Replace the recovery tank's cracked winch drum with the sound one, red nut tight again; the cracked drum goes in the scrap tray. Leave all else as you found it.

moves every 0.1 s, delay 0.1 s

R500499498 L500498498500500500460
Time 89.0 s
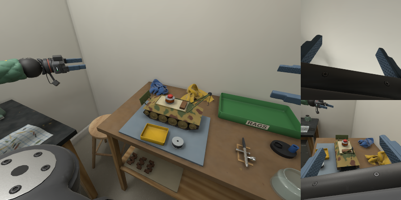C534 R594542339423507563557465574110e658636229 L413555419584507554446499584110e324536271

L505499497502500503460
L513500495505501509460
L526502492510503517466
L538504490514504524500
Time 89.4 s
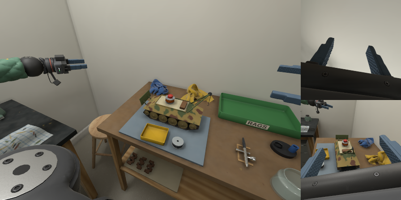C534 R594542339423507563557465574110e658636229 L419556417584514553449485585050e325531273

L546505488517506529500
L547505486517509530500e514456522
R500498499 L548506485517511531500e516459526
R500498499 L546506486516513529500e517463529
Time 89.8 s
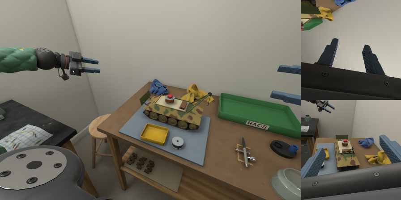C534 R594542339423507563557465574110e658636229 L439559413578539549476446581050e330513280

L546505486516515529500e521462534
L546505486515516529500e523463537
L544505486513517527500e522470538
L540504487511517524500e525471538
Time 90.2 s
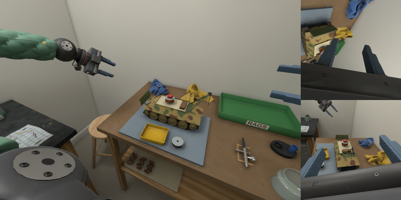C534 R594542339423507563557465574110e658636229 L459562407567560542521429567050e339497294

L536503489510517522500
L537503488509519522500
L538503487508520522500
L539503487508521521500e534478543
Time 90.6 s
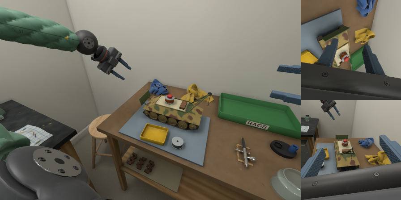C534 R593542339423507563557465574110e658636229 L476565403554576534561436546050e352484308

L538503488507522520500e534482544
L537503488505522519500e535487545
L537503488504521517500e536490545
L537502488503520515500
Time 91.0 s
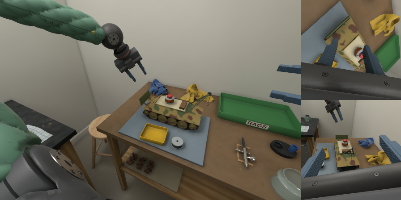C534 R593542339423507563557465574110e657636229 L492567398540588526588455516050e366476325

L538503487502521515500e539496546
L537504487501520514500
L537506487500521514500
L536507487499523514500
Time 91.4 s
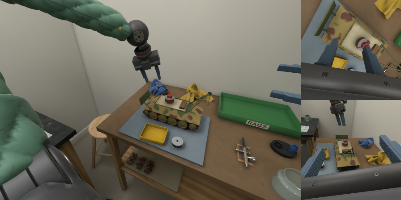C534 R593542339423507563557465574110e658636229 L509569393525595517596477486050e384472341

L535510488498526515500
L529513489496529515500e557495536
L521514491495530515500e550501534
L512513493495525511500e534513532
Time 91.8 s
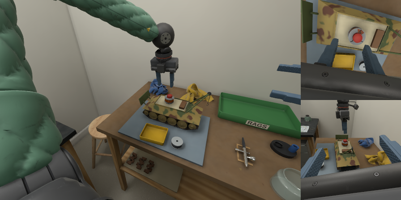C534 R593542339423507563558465574110e657636229 L521575389507600504585497447050e405469355

L506510495496517507500e518521529
L501504497498509504500e509517519
hold
L500498498
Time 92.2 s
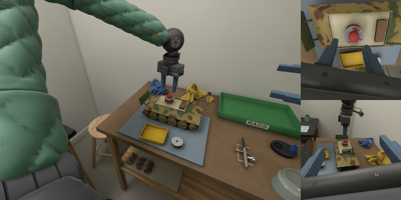C534 R593542339423507563557465574110e657636229 L523578388500600500575500434050e408475361

hold
hold
hold
L500498499
L500497498
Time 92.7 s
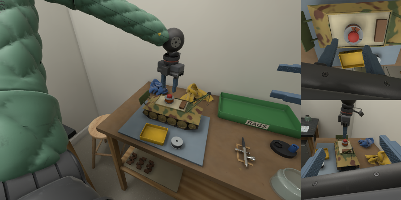C534 R593542339423507563557465574110e657636229 L523578388500600500575500434050e408475362

hold
hold
hold
L503505500
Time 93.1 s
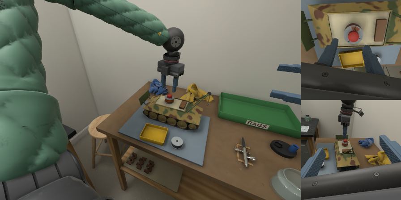C534 R593542339423507563557465574110e657636229 L523578388500600500575500434050e408475362

L507512500
L506518499
L502519499
L500515499
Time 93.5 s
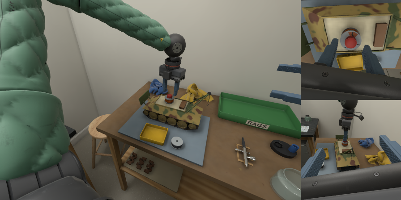C534 R593542339423507563557465574110e657636229 L525585388500600500575500434050e412476365

L499510498
hold
L500499499
L500498499500500500460
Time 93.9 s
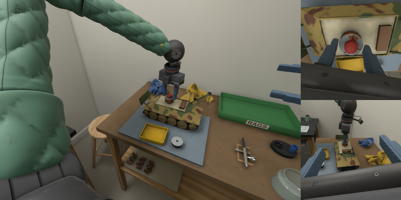C534 R593542339423507563557465574110e657636229 L525588388500600500575500434050e413477366

L500499499500500500460
L500498499500500500460
L500498499500500500462
hold
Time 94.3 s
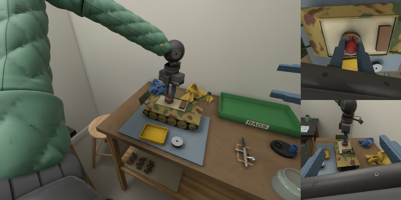C534 R593542339423507563557465574110e657636229 L525589388500600500575500434024e413477366

hold
L500498499501496500500
L500498499501477500500
L500498499500456500500e523477490
L500498499500445500500
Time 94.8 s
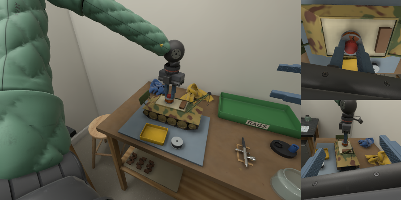C534 R593542339423507563557465574110e657636229 L525589388500600500589500454024e417471363

L500498499500445500500
L500498499500444501500e534471482
L500498499500444501500
L500498499501445501500e527482488
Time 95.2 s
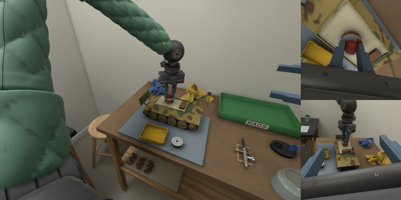C534 R593542339423507563557465574110e657636229 L525589388500600499594500535024e428459354

L500498499501445501500e515494498
L500498499500445500500e508500503
L500498499500445500500e506502505
L500498499500445500500e505504506
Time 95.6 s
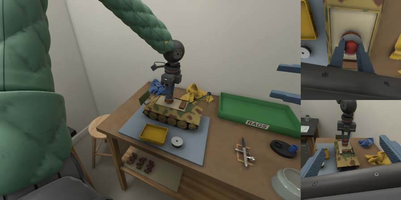C534 R593542339423507563557465574110e657636229 L525589388500600500537500593024e430456352

L500498499500445500500e505504506
L500498499500445500500e505504506
L500498499500445500500e505504506
L500498499500446500500e506503506
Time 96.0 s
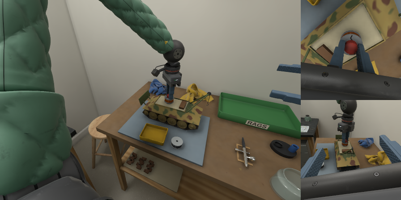C534 R593542339423507563557465574110e657636229 L525589388500600500456500590024e430456352

L500498499500444500500e506503506
L500498499500445500500e506503505
L500498499500444500500e505504505
L500498499500445500500e505504506
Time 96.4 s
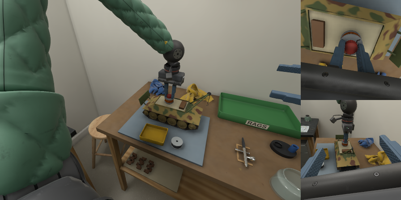C534 R593542339423507563557465574110e657636229 L525589388500600500404500526024e430456352

L500498499500446501500e506503506
L500498499500445501500e506503506
L500498499501445500500e506503505
L500498499500445501500e507503505
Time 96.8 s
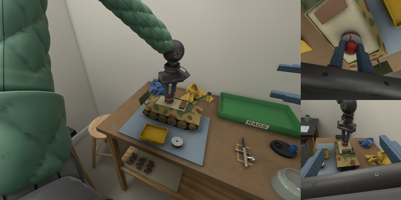C534 R593542339423507563557465574110e657636229 L525589388500600500415500447024e430456352

L500498499500448501512e507503505
L500498499500467500500e506503506
L500498499500489500500
hold
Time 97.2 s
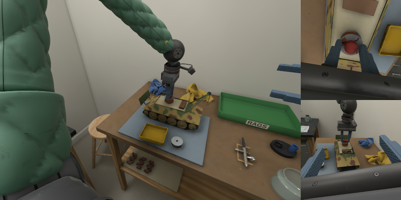C534 R593542339423507563557465574110e657636229 L525588388500600500460500408036e430456352

L500499498500504500500
L500498498500524500500
L499498499500544500500e481529525
L499499500500552500500
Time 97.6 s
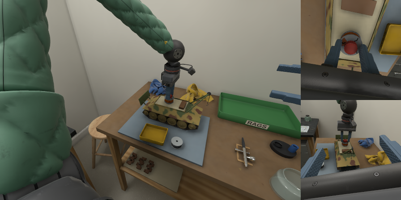C534 R593542339423507563558465574110e657636229 L525588388500600500439500421036e424462356

L499500500500554500500
L500498499500554500500e483533525
L500498498500556500500
L500498498500555500500
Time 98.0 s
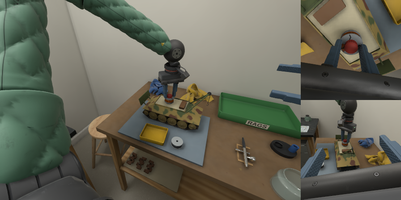C534 R593542339423507563557465574110e657636229 L525588388500600500400500491036e414475365

L500499498500554500500
L501499498500554499500e492528517
L501499498500556499500
L500498499500556500500
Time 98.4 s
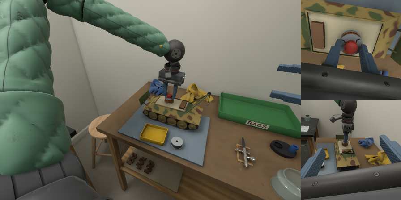C534 R593542339423507563557465574110e657636229 L525588388500600500427500569036e408487371

L500498499500554500500e498521513
L500498499500554500500
L500499499500554500500
L500499498500554500500e500519511
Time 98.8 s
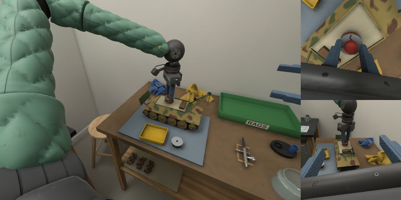C534 R593542339423507563557465574110e657636229 L525588388500600500502500600036e405494374

L500498498500555500500
L500498499500556500500
L500498499500556500500e501516509
L500499498500554500500
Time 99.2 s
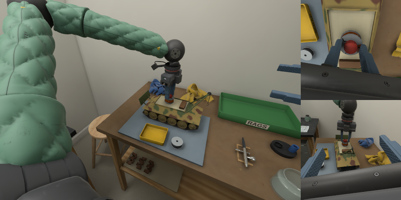C534 R593542339423507563557465574110e657636229 L525588388500600500576500565036e403502377

L500499499500554500500
L500498499500554500500e503513507
L500498498500551500500
L500499498500531500500
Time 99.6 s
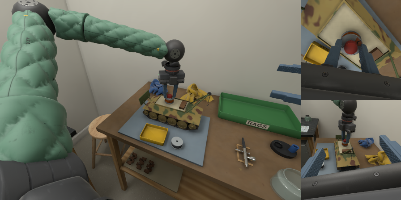C534 R593542338423507563557465574110e657636229 L525588388500600500599500489036e401507379

L500498499500511500500
hold
L500498499500500500500
hold
L500499498500500500464
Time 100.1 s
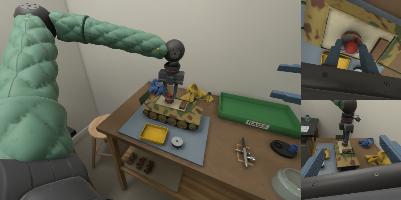C534 R593542338423507563557465574110e657636229 L525588388500600500596500471036e401507379

hold
hold
L500498499
L500498499500496500500
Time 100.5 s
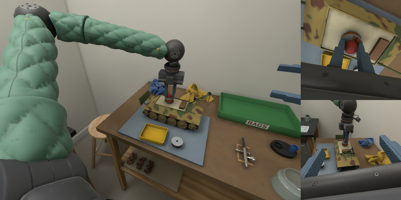C534 R593542339423507563557465574110e657636229 L525588388500600500596500471025e401507379

L500498499500477500500e507495501
L500498499500456500500e508492500
L500498499500446500500
L500498499500445500500e509488498
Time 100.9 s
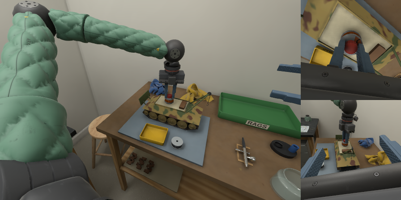C534 R593542339423507563557465574110e657636229 L525588388500600500599500516025e402504378

L500498499500446500500
L500498499500444500500e510487498
L500498499500446500500
L500498499500446500500e511486497
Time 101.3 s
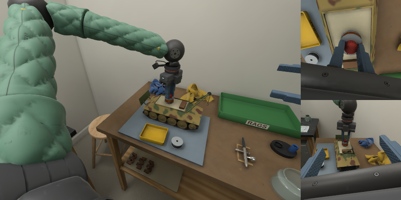C534 R593542339423507563557465574110e657636229 L525589388500600500555500583025e403498376

L500498499500444501500
L500498499500444501500e513484496
L500498499500446500500
L500498499500446500500
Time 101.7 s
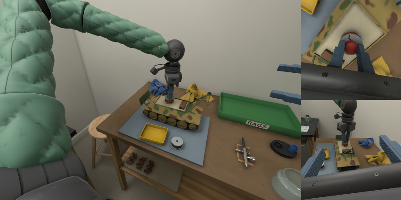C534 R593542339423507563557465574110e657636229 L525588388500600500475500597025e406491373

L500498499500445500500e516479494
L500498499500445501500
L500498499500444501500e519478492
L500498499500444500500
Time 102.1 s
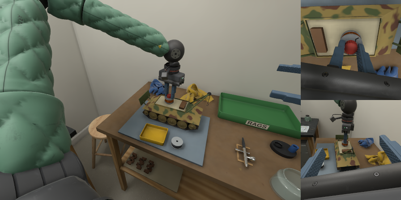C534 R593542339423507563557465574110e657636229 L525588388500600499411500547025e411481368

L500498499501445500500
L500498499501445501500e526472488
L500498499500445501500
L500498499500446501500
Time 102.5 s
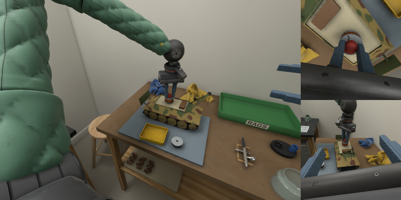C534 R593542339423507563557465574110e657636229 L525588388500600500406500465025e418469361

L500498499500446501500
L500498499500449501511e534474483
L500498499500469501500
L500498499500489501500
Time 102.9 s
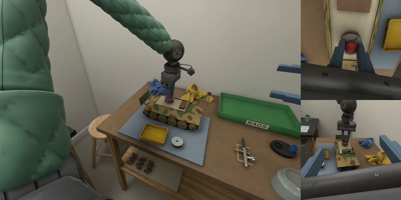C534 R593542339423507563557465574110e657636230 L525588388501600500456500410025e428458353

hold
L499498498500504500500
L499498498500523500500
L499499499500544500500e482529525
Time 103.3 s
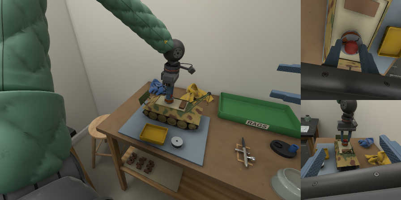C534 R593542339423507563557465574110e657636229 L525588388500600500454500411036e426460354

L499499500500553500500
L500499499500555500500
L500498498500555500500e484533525
L500499498500556500500
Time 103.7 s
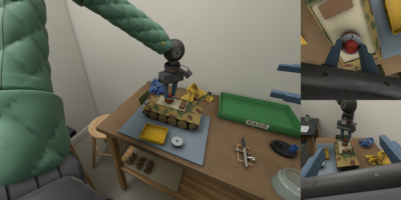C534 R593542339423507563557465574110e657636229 L525588388500600500405500470036e415473363

L500499499500556500500
L500499499500554500500
L500498498500555500500e493527516
L500498498500554499500
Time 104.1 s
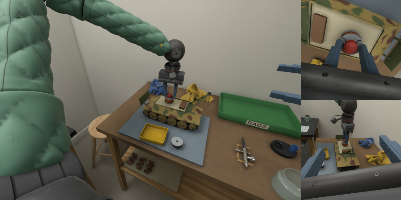C534 R593542339423507563557465574110e657636229 L525588388499600500415500552036e409485370

L500499499500554499500
L500498499500555500500
L500499498500554500500e500520513
L501498499500555500500
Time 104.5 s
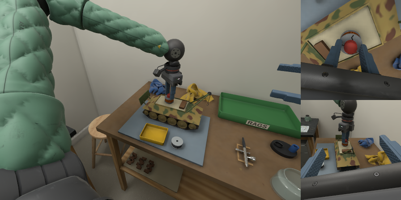C534 R593542339423507563557465574110e657636229 L525588388500600500481500598036e405493374

L500499499500555500500e500519511
L500499498500555500500
L500499499500556500500
L500498499500555500500e502514508
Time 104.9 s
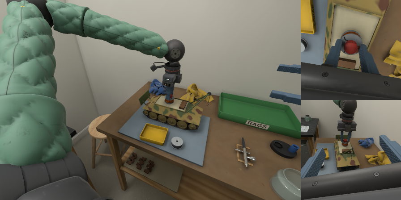C534 R593542339423507563557465574110e657636229 L525588388500600500560500580036e403500377

L500498498500554500500
L500499498500554500500e502514508
L500498499500555500500
L500498499500552500500
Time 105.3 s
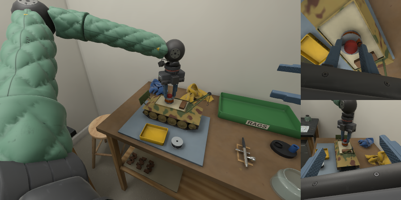C534 R593542339423507563557465574110e657636229 L525588388500600500600500510036e401506379

L500498499500532500500
L500498498500512500500
hold
L500499499500499500464
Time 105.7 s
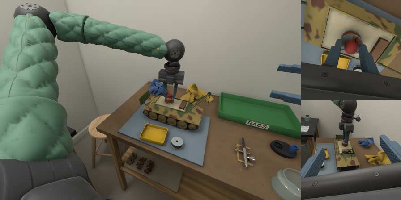C534 R593542338423507563557465574110e657636229 L525588388500600500595500470036e401508379

L500499499
hold
hold
L500498498500496500500e506502503
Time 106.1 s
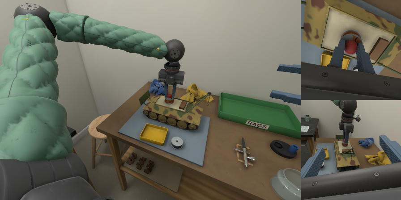C534 R593542339423507563557465574110e657636229 L525588388500600500596500471025e401507379

L500498498500477500500e507499502
L500498498500457500500
L500498498500447500500e509489499
L500498498500445500500
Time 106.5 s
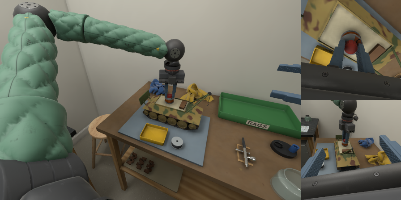C534 R593542338423507563557465574110e657636229 L525588388500600500599500515025e402505378

L500498498500445500500e510488498
L500498498500446500500
L500498498500446500500e511487498
L501498499500445500500
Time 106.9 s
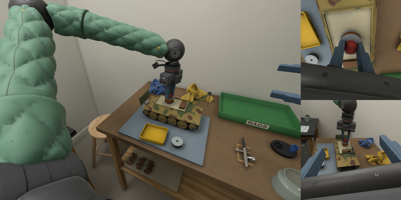C534 R593542338423507563557465574110e657636229 L525588388500600500556500583025e403499376

L501498499500444500500
L501498499500445500500e512484496
L501498499500445500500
L500498499500445500500e514483495
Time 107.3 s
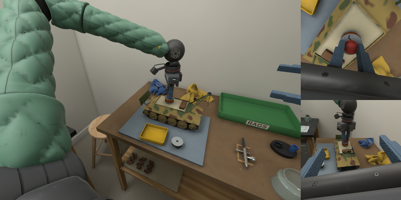C534 R593542339423507563557465574110e657636229 L525588388500600500474500597025e406491373

L501498499500446500500
L501498499500445500500e516480494
L501498499500446500500
L500498499500445500500
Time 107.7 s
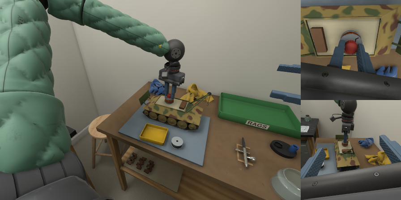C534 R593542339423507563557465574110e657636229 L525588388500600500411500546025e410482369

L500498499500445500500e521476489
L500498499500445500500
L500498499500444500500e525474487
L500498499501445500500
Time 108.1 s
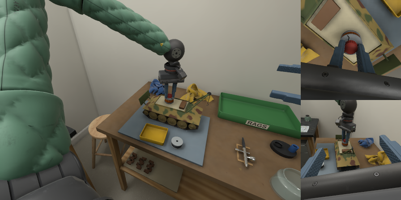C534 R593542339423507563557465574110e657636229 L525588388500600500406500466025e417470362

L500498499501445500500e531472484
L500498499500450501500
L500498499500467501500
hold
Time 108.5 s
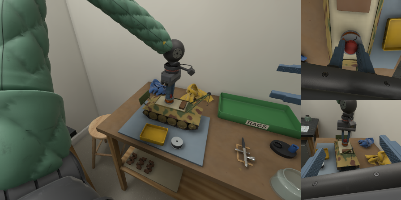C534 R593542339423507563557465574110e657636229 L525588388500600500457500410025e427459354

hold
L500498499500500500500
hold
L500498499500500500511
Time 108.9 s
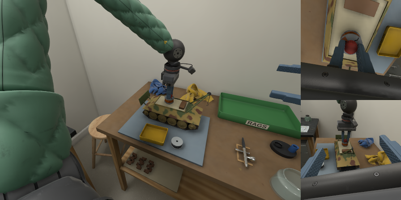C534 R593542339423507563557465574110e657636229 L525588388500600500461500408025e428458354

hold
hold
hold
L500499499500504500500
